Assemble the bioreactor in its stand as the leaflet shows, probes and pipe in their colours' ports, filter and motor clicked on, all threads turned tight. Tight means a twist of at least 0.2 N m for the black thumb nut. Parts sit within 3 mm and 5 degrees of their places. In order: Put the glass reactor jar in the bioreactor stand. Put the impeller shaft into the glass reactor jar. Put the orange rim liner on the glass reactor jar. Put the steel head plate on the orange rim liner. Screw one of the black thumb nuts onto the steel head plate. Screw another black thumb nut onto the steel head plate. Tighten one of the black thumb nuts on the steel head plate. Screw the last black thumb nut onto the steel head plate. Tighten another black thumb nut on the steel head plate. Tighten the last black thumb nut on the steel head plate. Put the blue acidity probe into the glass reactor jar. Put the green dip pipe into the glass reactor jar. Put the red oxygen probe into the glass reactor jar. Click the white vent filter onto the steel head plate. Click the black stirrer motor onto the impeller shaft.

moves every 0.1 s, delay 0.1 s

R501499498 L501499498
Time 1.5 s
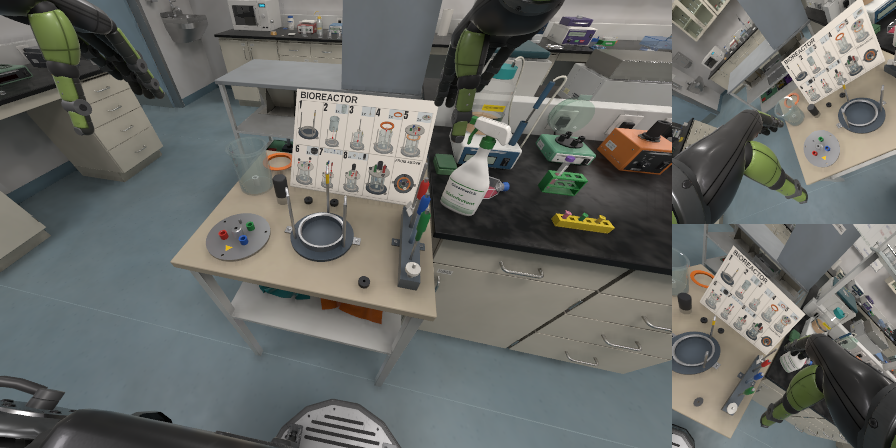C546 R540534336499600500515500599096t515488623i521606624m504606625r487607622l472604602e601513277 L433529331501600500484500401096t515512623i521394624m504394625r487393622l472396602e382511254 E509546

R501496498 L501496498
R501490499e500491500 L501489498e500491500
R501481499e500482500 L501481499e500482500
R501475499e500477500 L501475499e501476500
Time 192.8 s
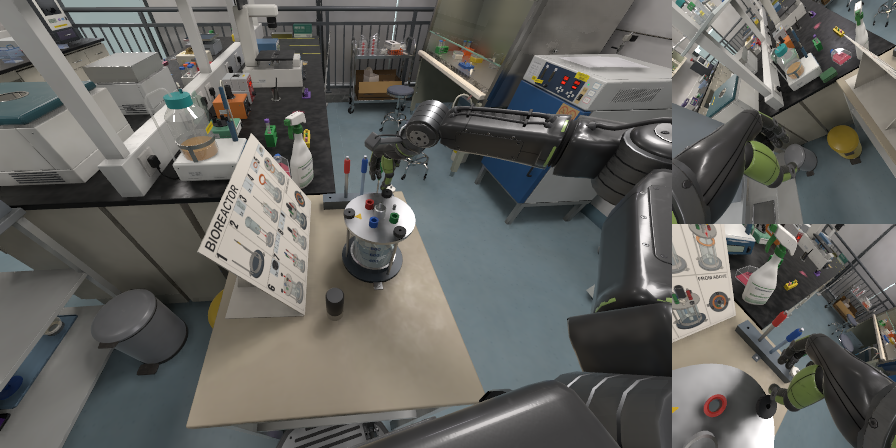C546 R533599385500600500467500594032t518527623i524574625m506575625r490541566l479539559e600541311 L383539301500600500526500403032t515477624i521429625m504430625r488429621l473428609e369547231 E485546

R508500484t496493501
R501500482t498490502
R493500483t500487502
R490500487t504487502
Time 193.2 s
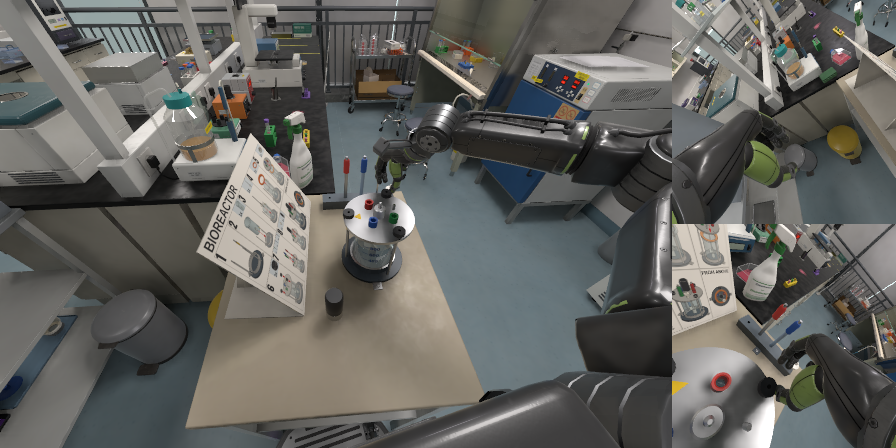C546 R534599379500600500467500594037t508523624i524574625m506575625r490541566l479539559e603541308 L382539301500600500526500403032t515477624i521429625m504430625r488429621l473428609e369547231 E485546

Rt507491501
Rt509496501
R498499499t506501500
Rt505503500
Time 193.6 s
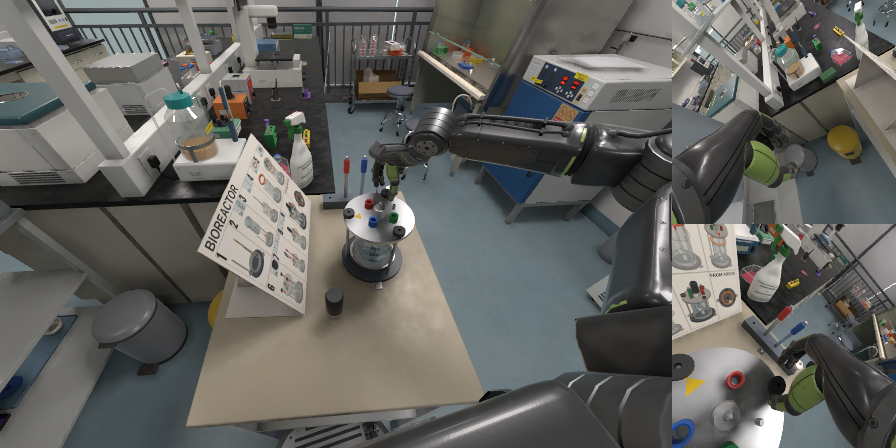C546 R533599378500600500466500594047t516512625i524574625m506575625r490541566l479539559e603541309 L382539301500600500526500403032t515477624i521429625m504430625r488429621l473428609e369547232 E485546

Rt502505500
R499499499t501506500
R493499500t500507500
R488499502t500508499e490496507
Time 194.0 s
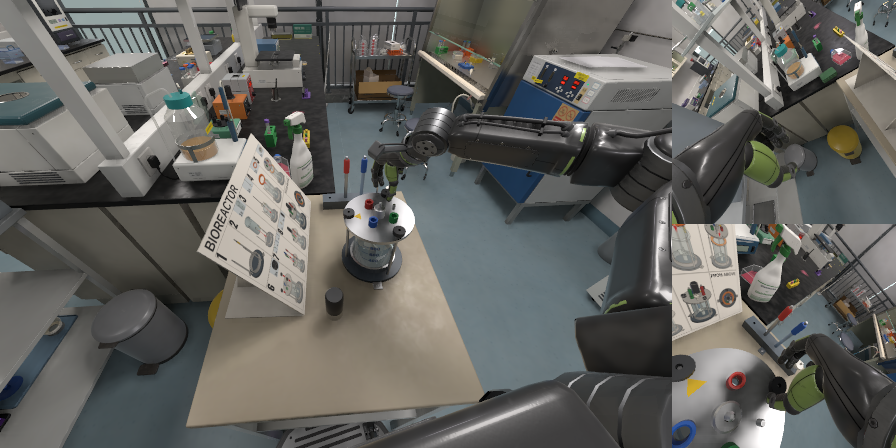C546 R531599378500600500466500594047t517513625i524574625m506575625r490541566l479539559e602541310 L382539301500600500526500403032t515477624i521429625m504430625r488429621l473428609e369547232 E485546

R487499507t500510499e487495509
R490499512t500511499
R497499515t498511499
R505499514t497508499
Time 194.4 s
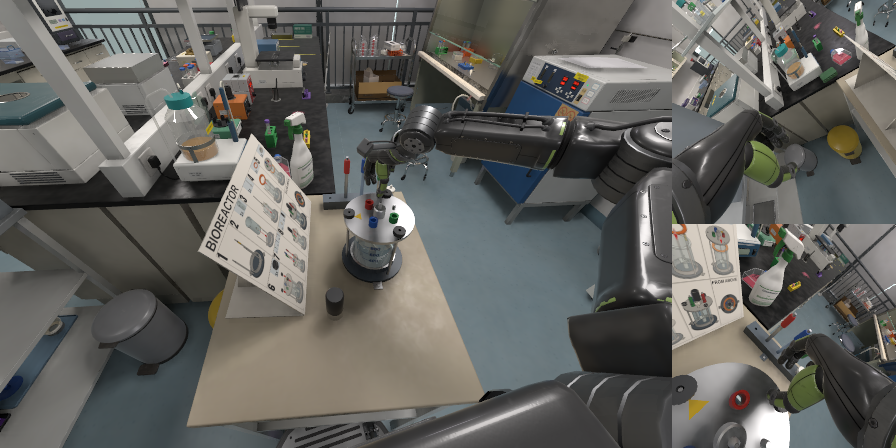C546 R528599382500600500467500594037t518522624i524574625m506575625r490541566l479539559e598540313 L382539301500600500526500403032t515477624i521429625m504430625r488429621l473428609e370547232 E485546

R511499510t497502500
R515499504t498498500
R516499498t499495501
R514499492t500494501
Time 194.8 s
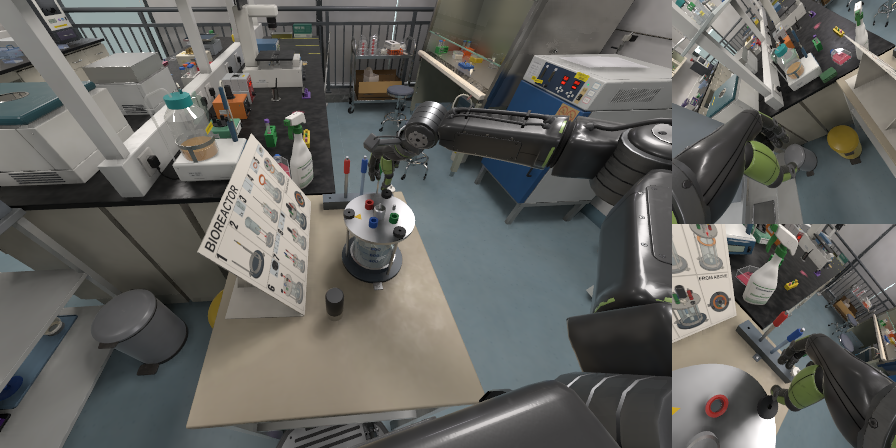C546 R533599385500600500467500594033t516526624i524574625m506575625r490541566l479539559e599541311 L383539301500600500526500403032t515477624i521429625m504430625r488429621l473428609e369547231 E485546

R510499487t499491501
R504500483t500489501
R496500482t502488501
R491500484t504488501
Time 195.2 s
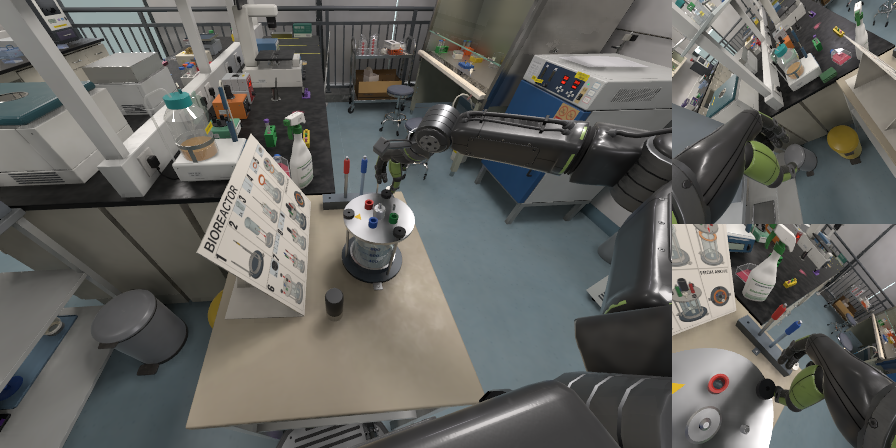C546 R535599380500600500467500594039t510521624i524574625m506575625r490541566l479539559e603542308 L383539301500600500526500403032t515477624i521429625m504430625r488429621l473428609e369547231 E485546

R490499490t506492501
Rt506497501
Rt504501500
R501500500t502503500
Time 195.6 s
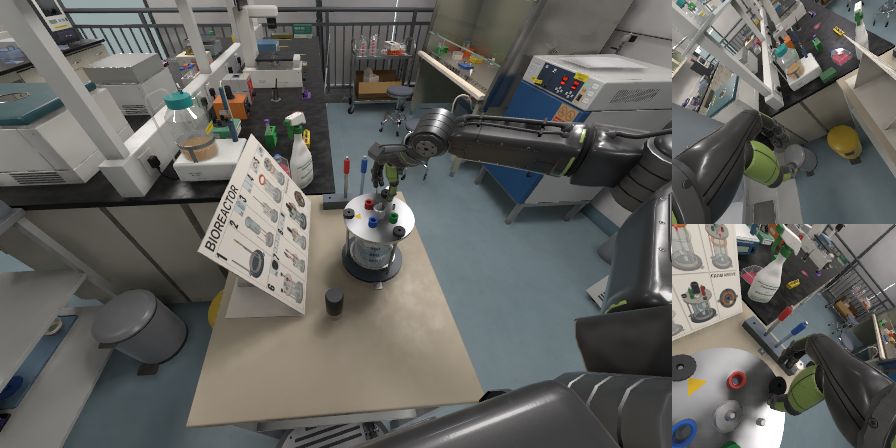C546 R533599378500600500466500594048t516512625i524574625m506575625r490541566l479539559e603542309 L382539301500600500526500403032t515477624i521429625m504430625r488429621l473428609e369547232 E485546

Rt501505500
Rt500506500
R499499499t500508499
R492499501t499508499
